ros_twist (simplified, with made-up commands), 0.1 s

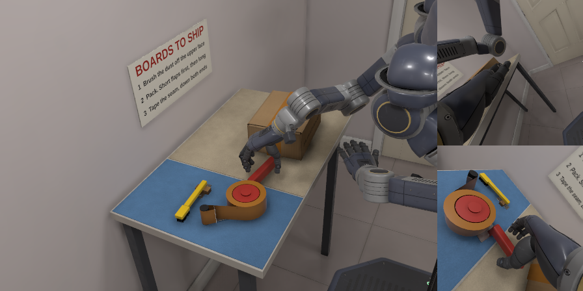R 437 129 53, 0 -1 -100, 95 30 0, 68, tips 17 2 124, 20 85 126, 4 86 126, -11 78 123, -33 80 110. L 180 20 19, 20 -40 -90, -40 80 -44, 29, tips 56 -104 74, 27 -143 97, 4 -153 102, -17 -145 98, -40 -123 85. Base. Camera 14 971 788, 46 -69 -57, -86 -50 -9

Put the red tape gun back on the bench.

right_twist: {linear: {x: -0.052, y: -0.040, z: 0.183}, angular: {x: 0.00, y: 0.00, z: 0.00}}
right_gripper: {position: 0.068}
right_thumb: {thumb_x: 0.000, thumb_y: 0.000, thumb_z: 0.000}
right_index: {index_x: 0.000, index_y: 0.000, index_z: 0.000}
right_middle: {middle_x: 0.000, middle_y: 0.000, middle_z: 0.000}
right_ring: {ring_x: -0.004, ring_y: 0.011, ring_z: -0.003}
right_little: {little_x: 0.007, little_y: 0.011, little_z: 0.000}
left_twist: {linear: {x: 0.000, y: 0.000, z: 0.000}, angular: {x: 0.00, y: 0.00, z: 0.00}}
left_gripper: {position: 0.029}
left_thumb: {thumb_x: 0.000, thumb_y: 0.000, thumb_z: 0.000}
left_index: {index_x: 0.000, index_y: 0.000, index_z: 0.000}
left_middle: {middle_x: 0.000, middle_y: 0.000, middle_z: 0.000}
left_ring: {ring_x: 0.000, ring_y: 0.000, ring_z: 0.000}
left_little: {little_x: 0.000, little_y: 0.000, little_z: 0.000}
cmd_vel: {linear: {x: 0.000, y: 0.000}, angular: {z: 0.00}}
